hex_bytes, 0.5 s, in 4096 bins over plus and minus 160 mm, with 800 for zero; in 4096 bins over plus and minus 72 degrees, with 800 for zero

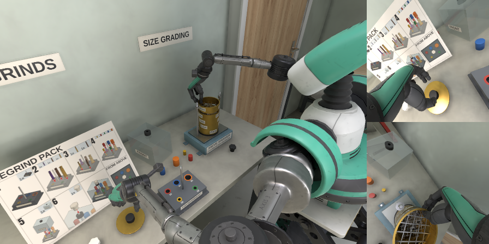R 55 483 885, 28 95 -14, -79 31 53, 0, tips 15 40 124, 23 53 125, 6 55 125, -10 43 56, -22 42 51. L -224 634 421, 0 100 -1, 77 0 -63, 48, tips 15 -15 124, 23 -78 125, 6 -78 125, -10 -40 66, -21 -39 60. Base. Camera 712, -3 56 83, 100 5 0

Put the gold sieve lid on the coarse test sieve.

800800800800800800FFF80080080080080080080080080080080080080080080077B80E8568108087EB804800800800800800800800800800800800800800800800800800800
